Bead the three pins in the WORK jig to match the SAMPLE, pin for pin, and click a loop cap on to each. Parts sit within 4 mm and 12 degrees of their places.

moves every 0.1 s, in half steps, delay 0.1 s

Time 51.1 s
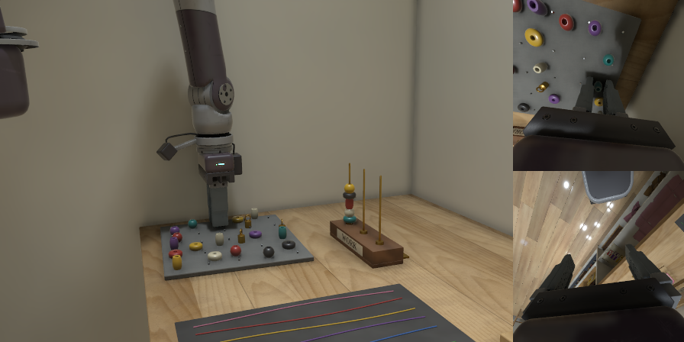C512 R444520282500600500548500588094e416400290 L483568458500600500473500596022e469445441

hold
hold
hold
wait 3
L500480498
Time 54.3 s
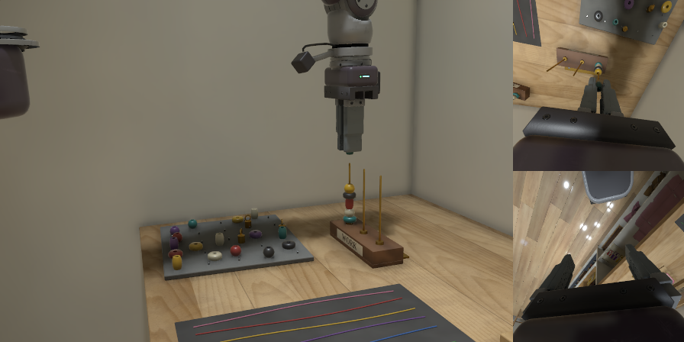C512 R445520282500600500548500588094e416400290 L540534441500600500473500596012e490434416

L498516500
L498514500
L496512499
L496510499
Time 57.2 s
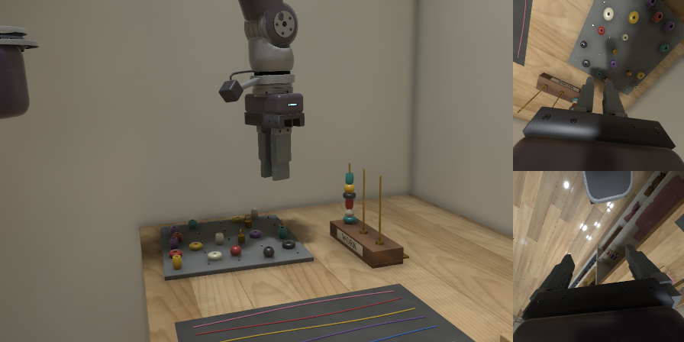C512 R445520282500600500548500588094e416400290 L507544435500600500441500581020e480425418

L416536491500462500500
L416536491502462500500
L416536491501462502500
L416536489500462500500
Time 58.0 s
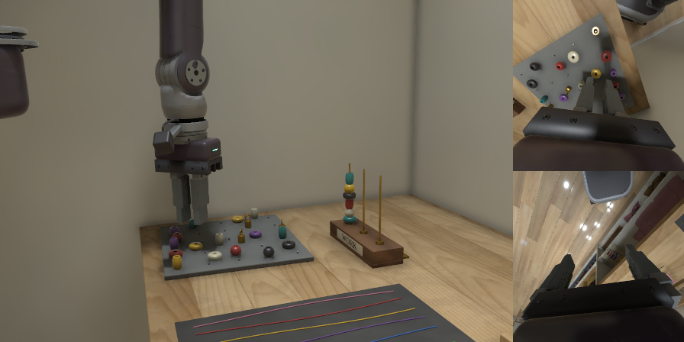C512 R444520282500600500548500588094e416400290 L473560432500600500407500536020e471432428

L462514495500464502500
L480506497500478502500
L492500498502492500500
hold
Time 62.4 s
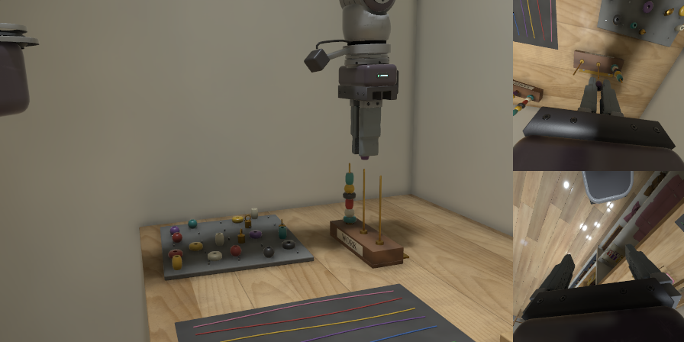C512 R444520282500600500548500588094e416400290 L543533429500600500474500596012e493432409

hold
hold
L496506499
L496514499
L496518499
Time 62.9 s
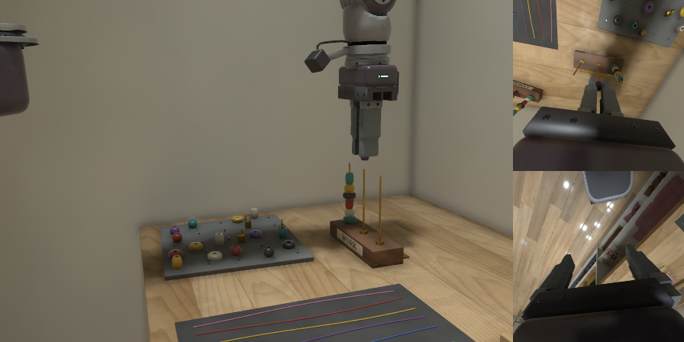C512 R444520282500600500548500588094e416400290 L543534429500600500473500596012e493433409

L498516500
L498512500
L498508500
L496504499
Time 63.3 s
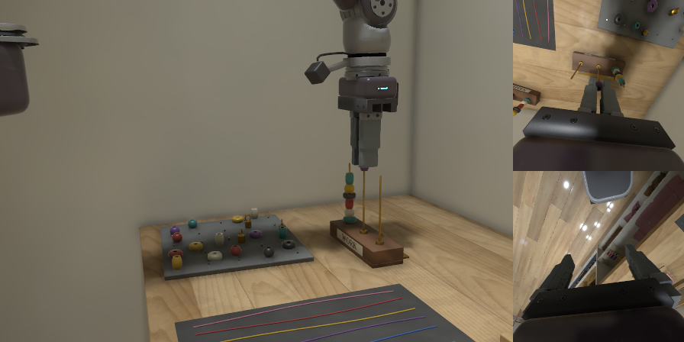C512 R445520282500600500548500588094e416400290 L543538429500600500473500596012e494436410

hold
hold
hold
L498516500
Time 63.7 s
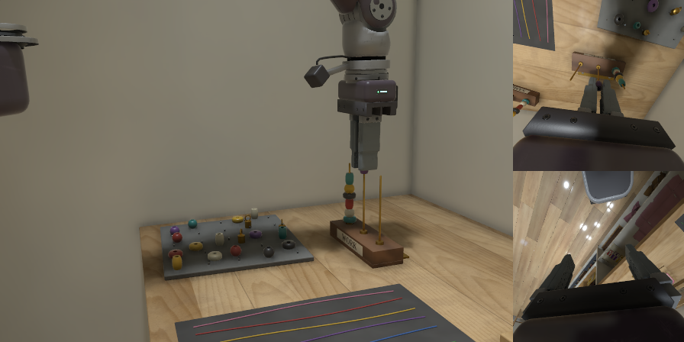C512 R444520282500600500548500588094e416400290 L543539429500600500473500596012e494436410

L498538500
L498558500
L498566500
L498560500
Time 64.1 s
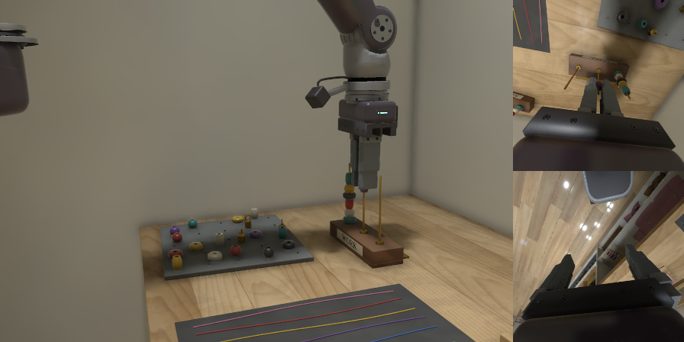C512 R444520282500600500548500588094e416400290 L543548429499600500473500596012e496442411

L496550499
L496534499
L497524497500500498510
L498510500500500498508
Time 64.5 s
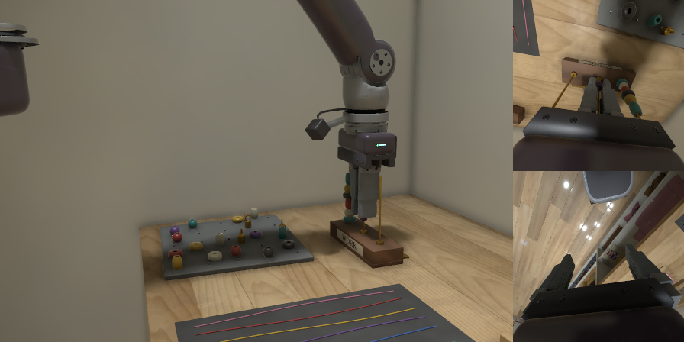C512 R444520282500600500548500588094e416400290 L543558429500600500473500596012e497451411

hold
L498496500
hold
hold
hold
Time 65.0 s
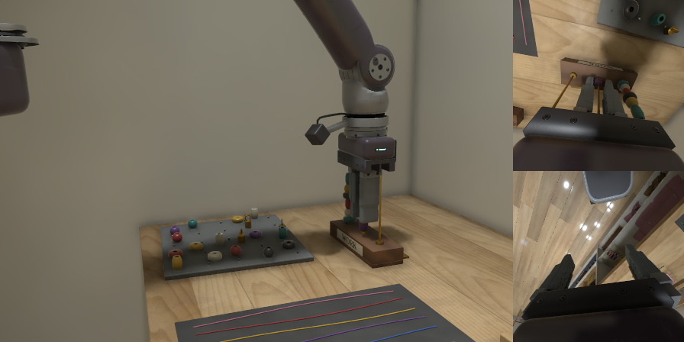C512 R444520282500600500548500588094e416400290 L543559428500600500473500596020e498452411

L474490496500500500510
L450484494
L424480506
L407484524
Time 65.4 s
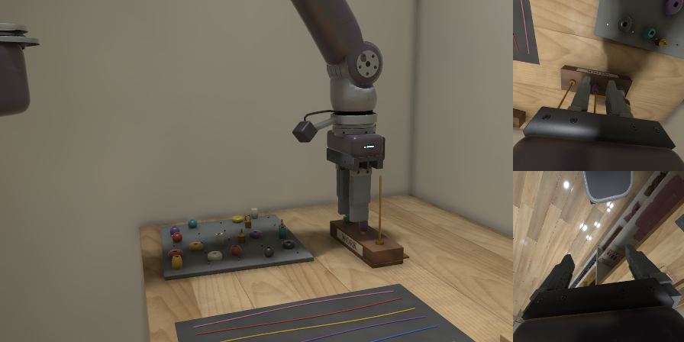C512 R445520282499600500548500588094e416400290 L537558428500600500473500596030e496448411

L405494548
L411502566
L416506574
L417508574
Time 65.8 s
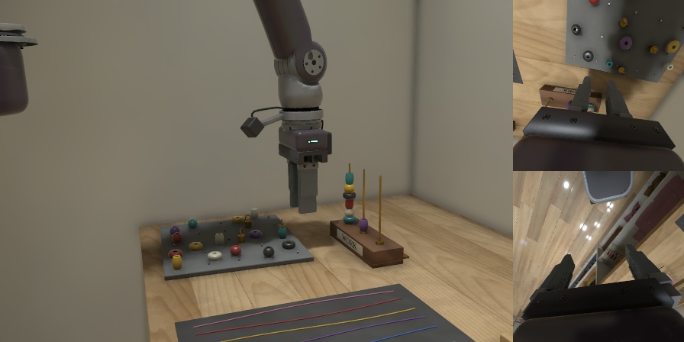C512 R444520282500600500548500588094e416400290 L518557439501600500473500596030e489440419

L417508574
L418508572
L425510568500500500500
L434514560
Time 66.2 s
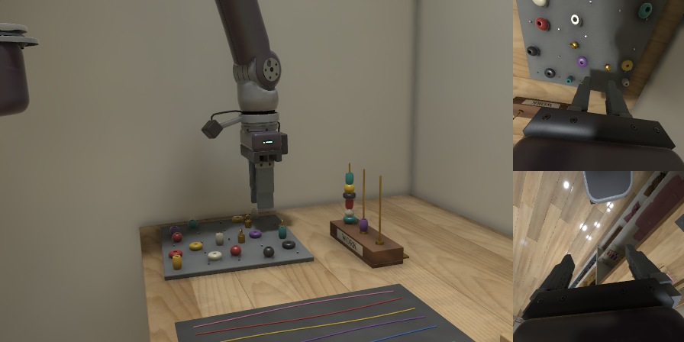C512 R444520282500600500548500588094e416400290 L501559454500600500473500596030e479439431

L450514545
L466512531
L482508516
L492502506
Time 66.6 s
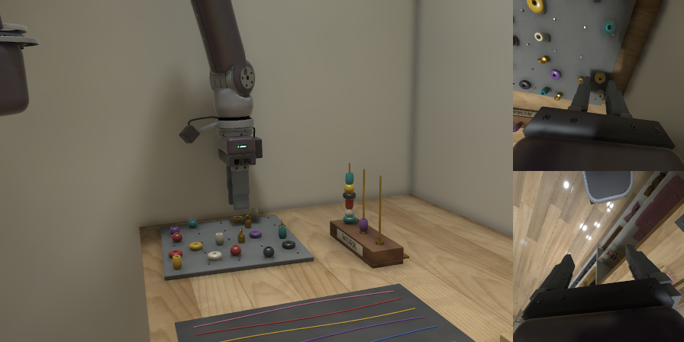C512 R444520282500600500548500588094e416400290 L492562462500600499473501596030e472442439

hold
hold
hold
hold
L499516498
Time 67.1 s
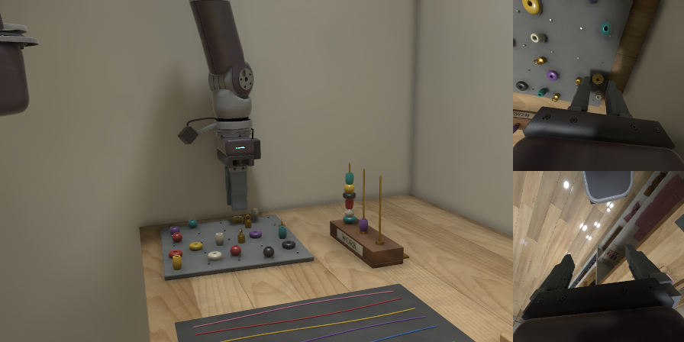C512 R444520282500600500548500588094e416400290 L491563463500600500473500596030e472442440

L499534496
L499534498
L498522500
L498510500
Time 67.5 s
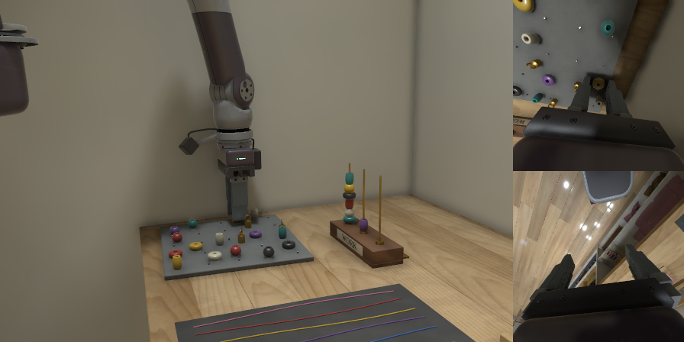C512 R444520282500600500548500588094e416400290 L491568463500600500473500596030e472447441

hold
hold
L499496498500500500470
hold
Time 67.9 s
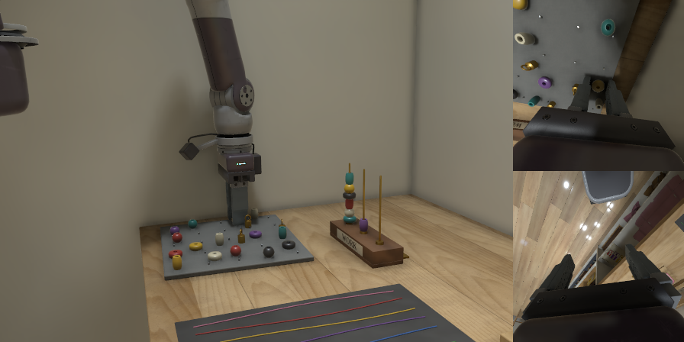C512 R444520282500600500548500588094e416400290 L491570463500600500473500596030e473449441

L498498500
hold
hold
hold
L499482498
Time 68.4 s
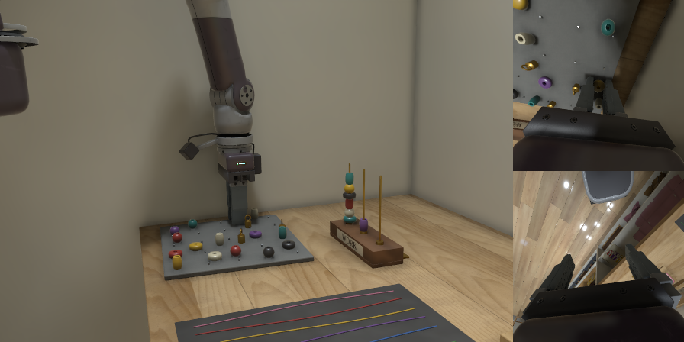C512 R444520282500600500548500588094e416400290 L491570463500600500473500596020e473449441

L503462497
L513440491
L523428481
L540428471
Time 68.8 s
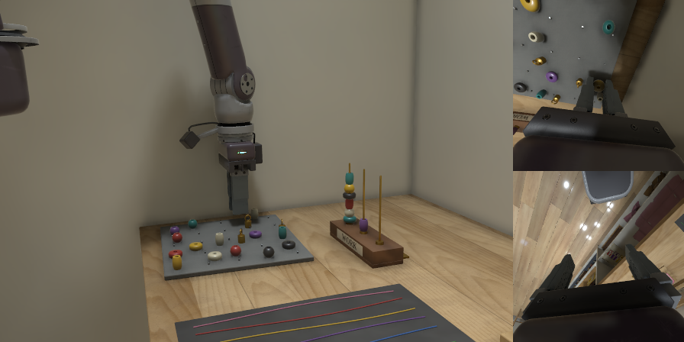C512 R444520282500600500548500588094e416400290 L493563462500600500473500596020e472442439

L555434460
L567442453
L572448452
L572450450
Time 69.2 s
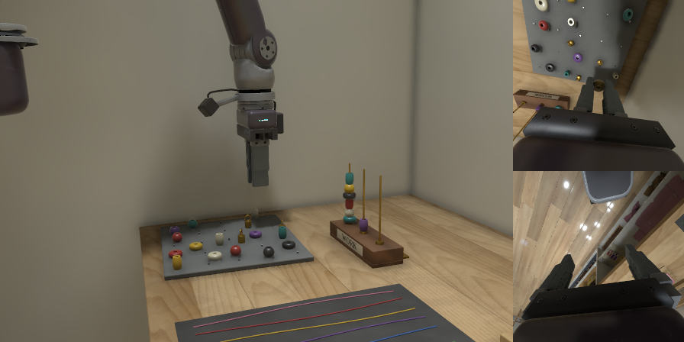C512 R444520282500600500548500588094e416400290 L504549454500600500473500596020e477432430

L570452450
L572452452
L572452450
L575456449500500500500
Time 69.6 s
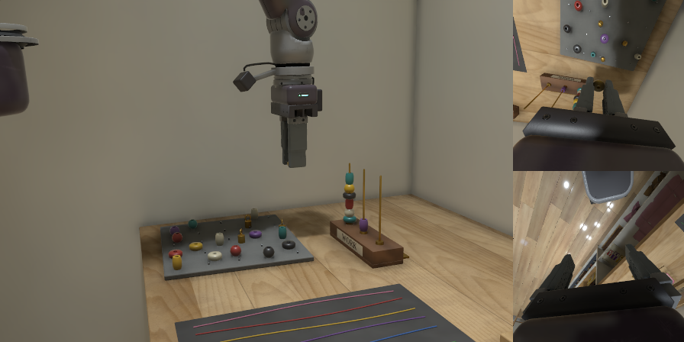C512 R444520282500600500548500588094e416400290 L519539444500600500473500596020e482427421

L575464449
L572474452
L563488456
L546500466
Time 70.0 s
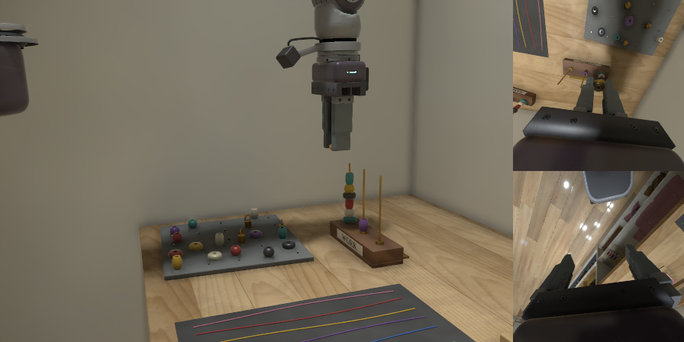C512 R445520282500600500548500588094e416400290 L535531434499600500473500596020e488428412

L530506479
L513504489
L503502495
hold
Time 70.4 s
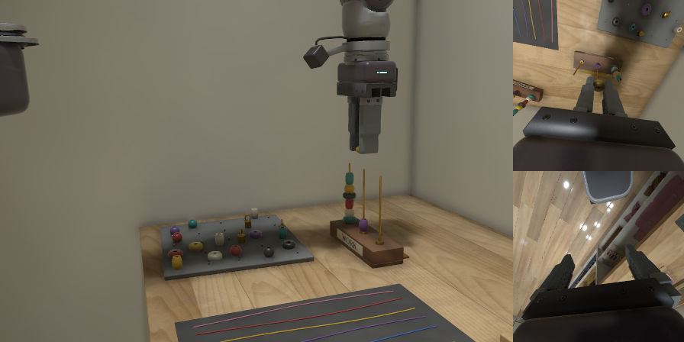C512 R445520282500600500548500588094e416400290 L543532429499600500473500596020e492432409

hold
hold
L498512500
L498524500
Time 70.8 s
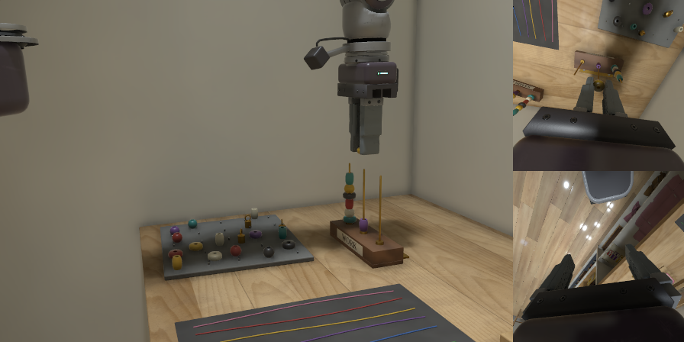C512 R444520282500600500548500588094e416400290 L543533428500600500473500596020e492432409

L498528500
L496524499
L496518499
L496512499
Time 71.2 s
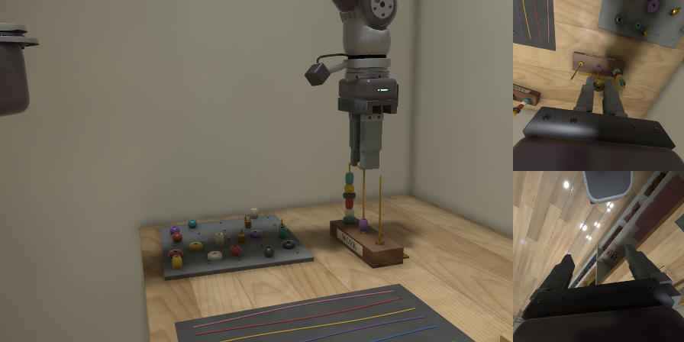C512 R445520282500600500548500588094e416400290 L543539428500600500473500596020e494436410

hold
hold
hold
L498514500
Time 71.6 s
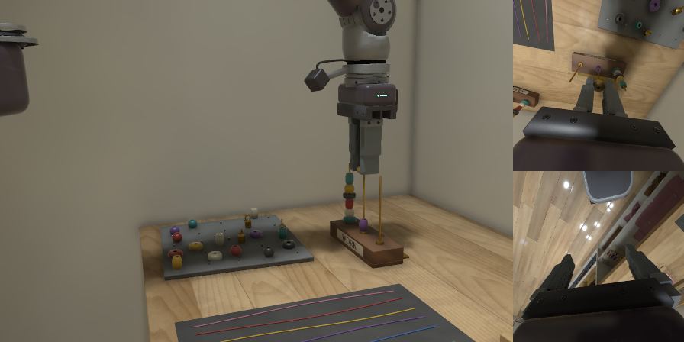C512 R444520282500600500548500588094e416400290 L543540428500600500473500596020e494437410

L498534500
L498552500
L498558500500500498500
L498556500
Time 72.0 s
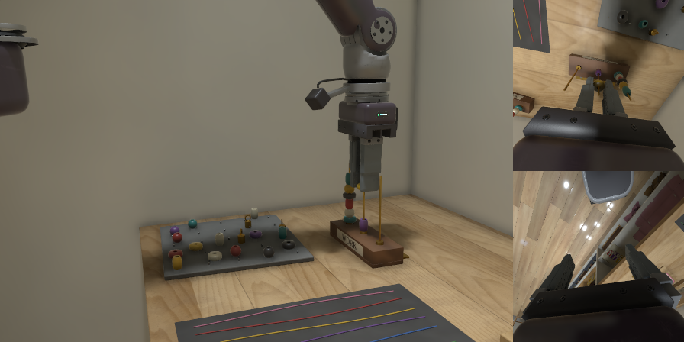C512 R444520282500600500548500588094e416400290 L543549428499600500473500596020e496443410

L496546499
L496532499
L498518500500500498510
L498508500500500500509
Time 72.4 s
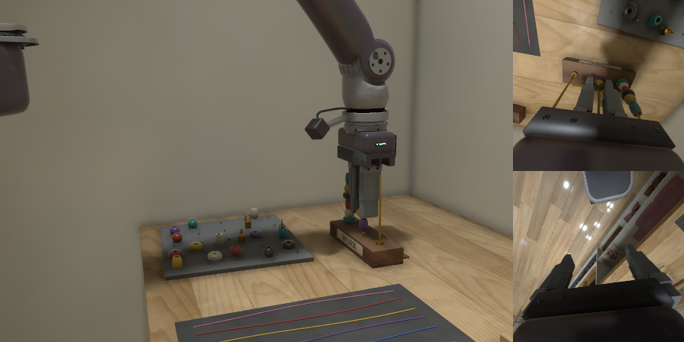C512 R444520282500600500548500588094e416400290 L543558428500600500473500596020e497451411

hold
hold
hold
hold
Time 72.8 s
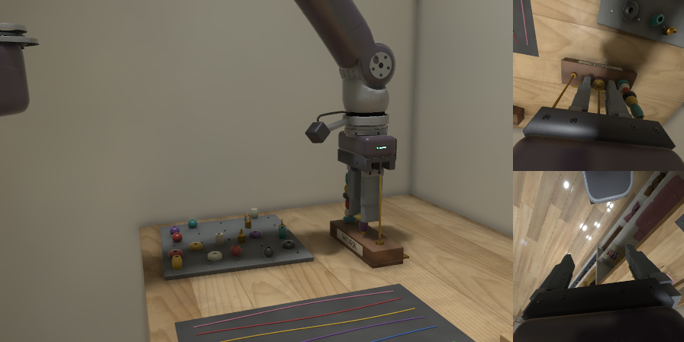C512 R444520282500600500548500588094e416400290 L543559428500600500473500596029e497452411

hold
L477492494
L452484488
L424482483
L405486482500500500497
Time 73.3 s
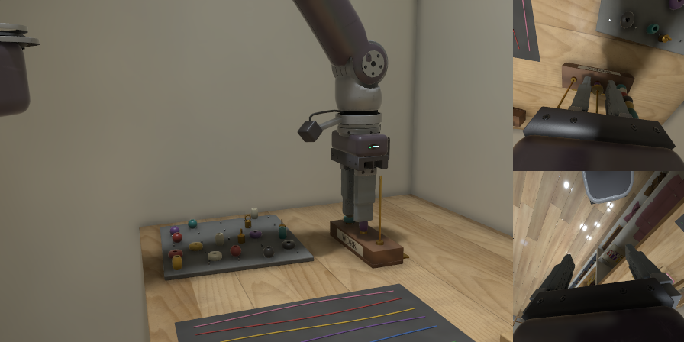C512 R445520282499600500548500588094e416400290 L539558427500600500473500596029e496448411

L395494484
L392504487
L391510489
L393512490
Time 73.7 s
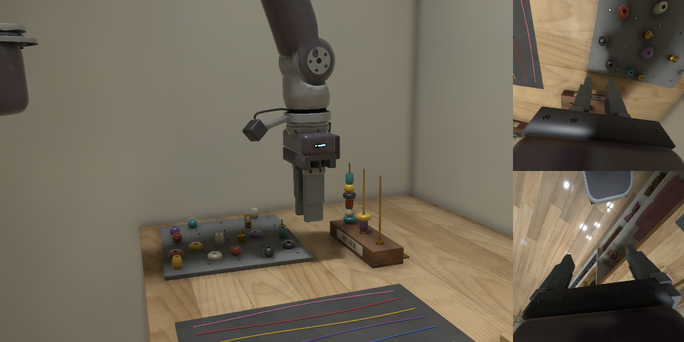C512 R444520282500600500548500588094e416400290 L518557424501600500473500596026e490437412

L402514490
L414516491
L436516492
L458514496
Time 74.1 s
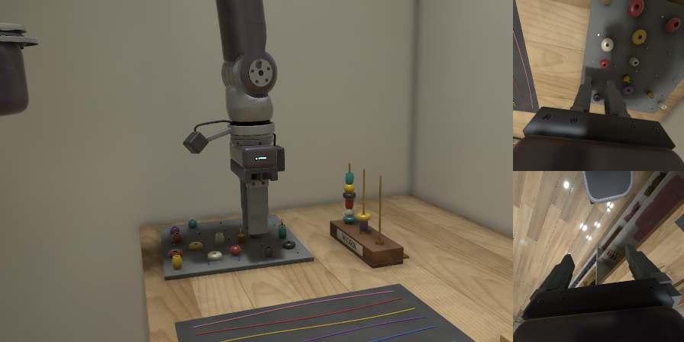C512 R444520282500600500548500588094e416400290 L498560422500600500473500596026e485435415

L476508498
L488502499
hold
hold
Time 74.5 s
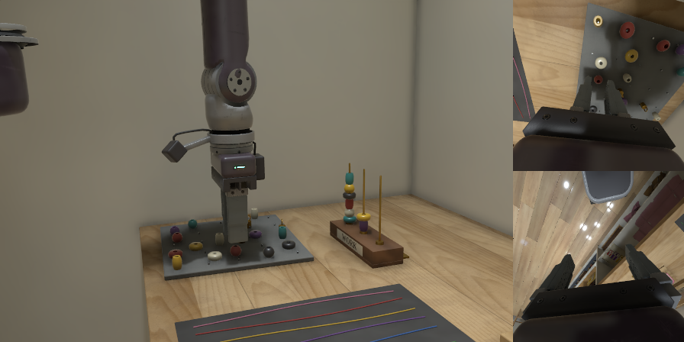C512 R445520282500600500548500588094e416400290 L492563421500600500473500596026e484436417

hold
L498514500
L496530499
Re502500500 L494530499e500532502
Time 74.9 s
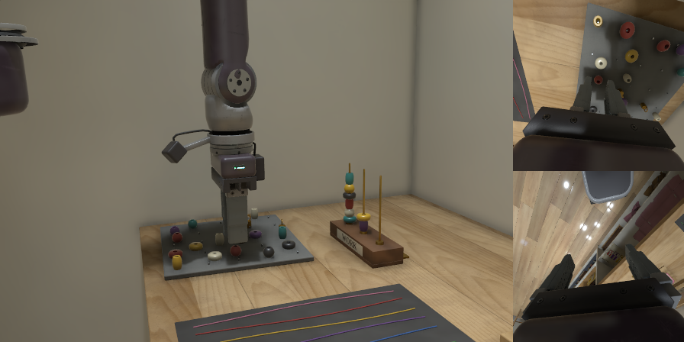C512 R444520282500600500548500588094e416400290 L492564421500600500473500596026e484437417

L496520499e496522501
Le498510501
hold
hold
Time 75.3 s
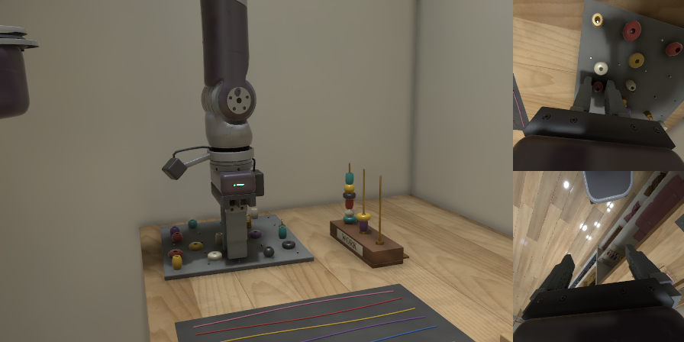C512 R444520282500600500548500588094e416400290 L492569421500600500473500596026e484442417

L498498500500500500488
hold
hold
hold
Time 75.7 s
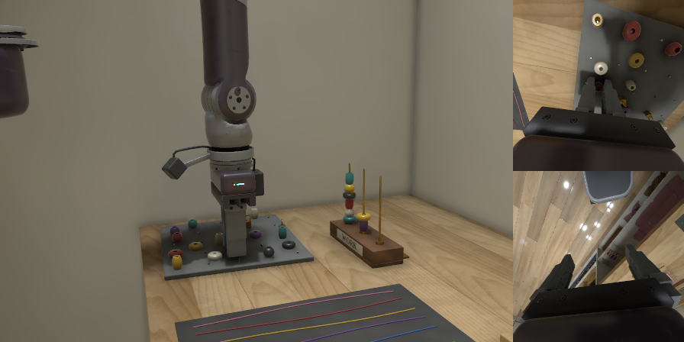C512 R445520282500600500548500588094e416400290 L492569421500600500473500596017e484442417

L498498500500500498497
hold
hold
Re498500500 L500482500e509482504
Re496500499 L502462499e509464504
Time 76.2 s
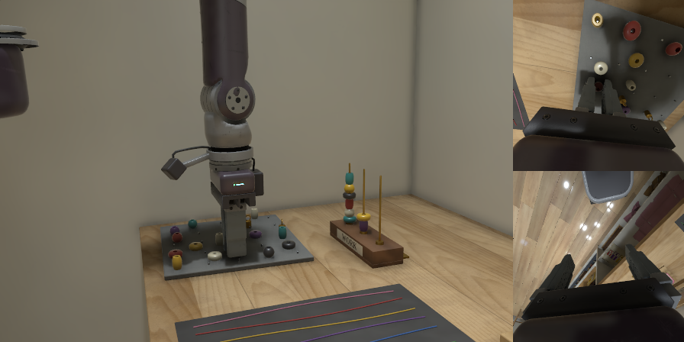C512 R444520282500600500548500588094e416400290 L492569421500600500473500596017e484442417

L512442501
L526428504
L546424505
L565428506
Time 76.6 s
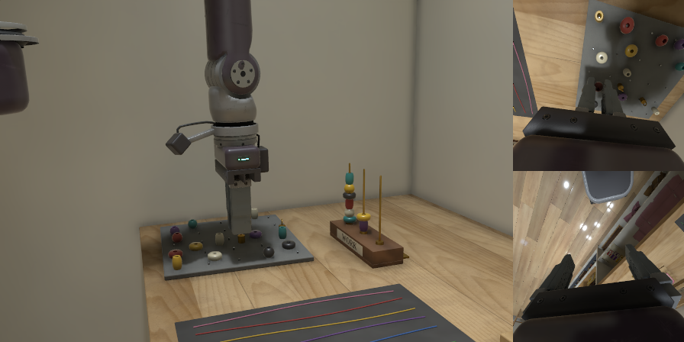C512 R445520282500600500548500588094e415400290 L495558422501600500473500596017e484432416

L576436509
L582440510
L582444510
L584446511
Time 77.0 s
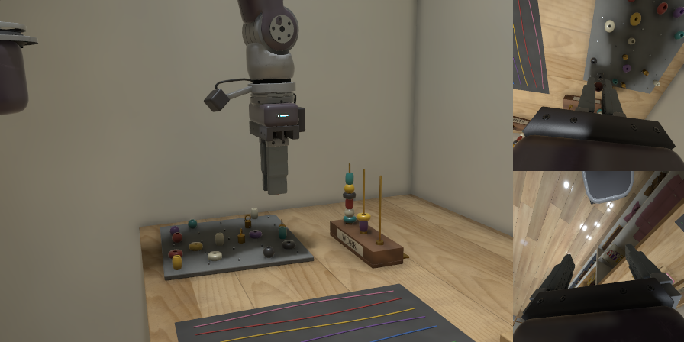C512 R444520282500600500548500588094e415400290 L510544424500600500473500596017e484423412

L584450509
L586456509
L582472510
L576486511
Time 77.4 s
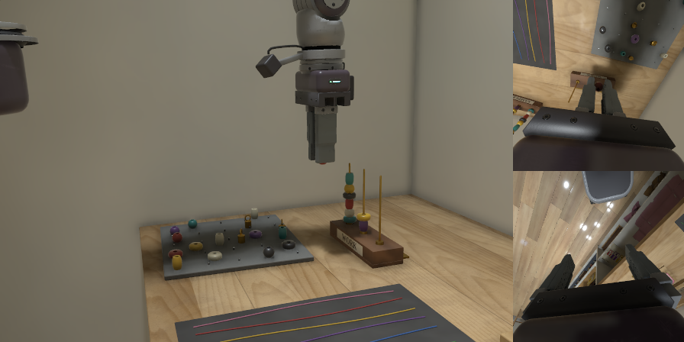C512 R444520282500600500548500588094e415400290 L529534426500600500473500596017e487423409

L558498508
L538506503
L516506500
L504500501
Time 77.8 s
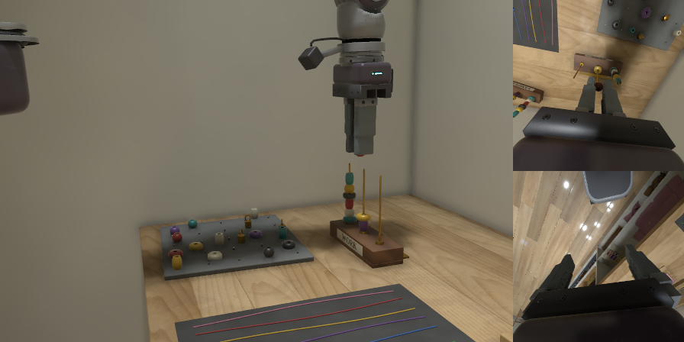C512 R445520282500600500548500588094e415400290 L542533428500600500473500596017e492431409

hold
hold
hold
L498508500
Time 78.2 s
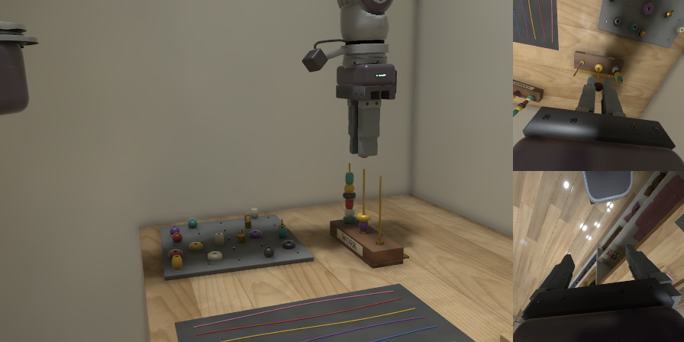C512 R444520282500600500548500588094e415400290 L543533428500600500473500596017e493432409

L498518500
L496520499
L496516499
L498514500
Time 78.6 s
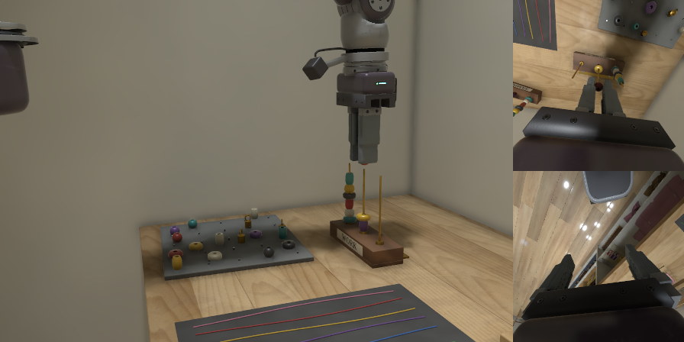C512 R445520282500600500548500588094e415400290 L543537428500600500473500596017e493434410

L498510500
L498504500
hold
hold
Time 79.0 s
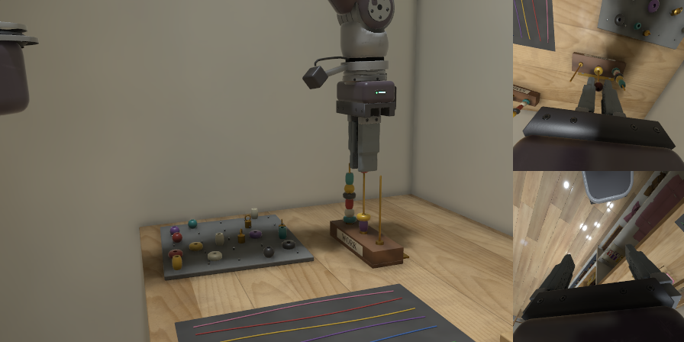C512 R444520282500600500548500588094e415400290 L543539428500600500473500596017e494436410

hold
L496522499
L496548499
L496562499
L500560500
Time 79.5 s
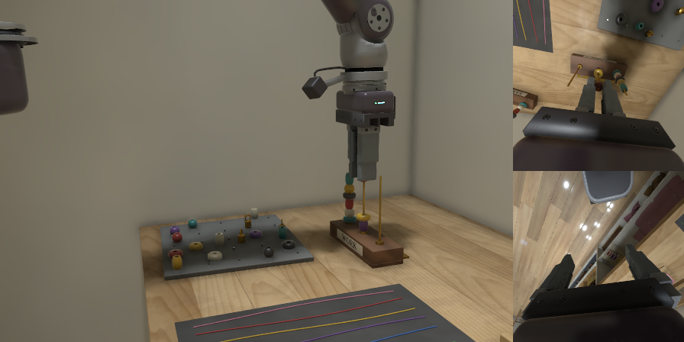C512 R444520282500600500548500588094e415400290 L543544428500600500473500596017e495440410

L499546498
L497530497500500500508
L496514499
hold
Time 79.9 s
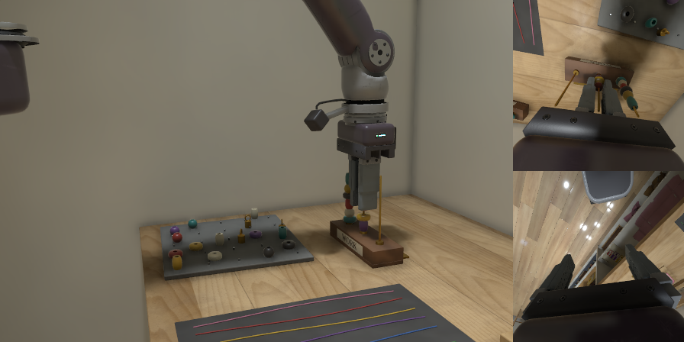C512 R445520282500600500548500588094e415400290 L543555428500600500473500596022e497448411

hold
hold
hold
L477490494
L452484494
